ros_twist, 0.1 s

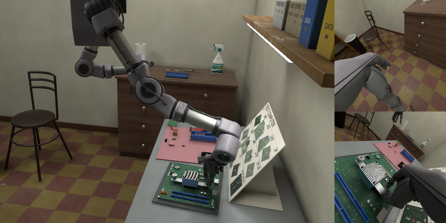R 438 -444 54, 0 0 -100, 1 100 0, 8, tips 15 30 124, 22 63 126, 5 44 74, -11 40 66, -27 38 59. L 219 359 139, 39 3 -92, 69 -67 27, 96, tips 15 12 123, 26 -105 124, 5 -106 125, -16 -106 122, -40 -102 103. Base. Camera 143 -1356 713, 12 92 -38, 99 -11 4

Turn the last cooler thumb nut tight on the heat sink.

right_twist: {linear: {x: 0.000, y: 0.001, z: -0.006}, angular: {x: 0.00, y: 0.00, z: -0.07}}
right_gripper: {position: 0.000}
right_thumb: {thumb_x: 0.000, thumb_y: 0.000, thumb_z: 0.000}
right_index: {index_x: -0.001, index_y: -0.009, index_z: -0.004}
right_middle: {middle_x: 0.000, middle_y: 0.000, middle_z: 0.000}
right_ring: {ring_x: 0.000, ring_y: 0.000, ring_z: 0.000}
right_little: {little_x: 0.000, little_y: 0.000, little_z: 0.000}
left_twist: {linear: {x: 0.000, y: 0.000, z: 0.000}, angular: {x: 0.00, y: 0.00, z: 0.00}}
left_gripper: {position: 0.096}
left_thumb: {thumb_x: 0.000, thumb_y: 0.000, thumb_z: 0.000}
left_index: {index_x: 0.000, index_y: 0.000, index_z: 0.000}
left_middle: {middle_x: 0.000, middle_y: 0.000, middle_z: 0.000}
left_ring: {ring_x: 0.000, ring_y: 0.000, ring_z: 0.000}
left_little: {little_x: 0.000, little_y: 0.000, little_z: 0.000}
cmd_vel: {linear: {x: 0.000, y: 0.000}, angular: {z: 0.00}}
